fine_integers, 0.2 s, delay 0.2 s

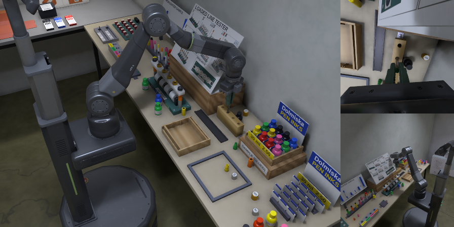R 600 -228 131, 0 -1 -100, 97 26 0, 9. Base. Camera -170 -1174 1088, 33 68 -65, 89 -45 -1
60039,-22759,13087,19121,24882,-121,856,0,0,0

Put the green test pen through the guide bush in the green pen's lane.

60114,-22759,14453,19145,24913,-135,568,0,6,0
